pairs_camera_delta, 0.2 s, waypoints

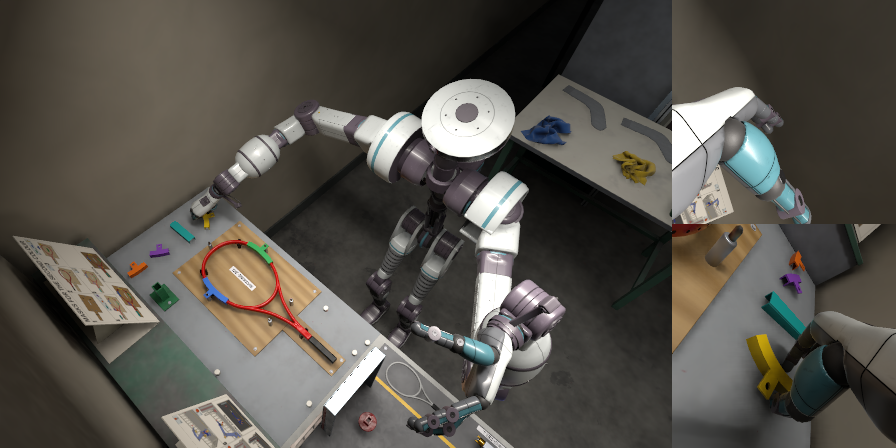R -589 -47 1907, -28 22 93, -80 48 -35, 21, tips 22 29 153, 22 87 154, 9 54 93. L 136 240 680, -98 -9 -18, 4 -96 28, 119, tips 21 14 152, 30 -130 154, 6 -130 154. Base. Camera 1596, 5 -56 -83

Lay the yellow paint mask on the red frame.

R: position x=+0 y=+0 z=+0 grip=-7 thumb thumb_x=+0 thumb_y=+5 thumb_z=+0 index index_x=+1 index_y=-7 index_z=+0 middle middle_x=+0 middle_y=+0 middle_z=+0 | L: position x=+0 y=+0 z=+0 | base forward=+0 left=+0 turn_left=+0.0
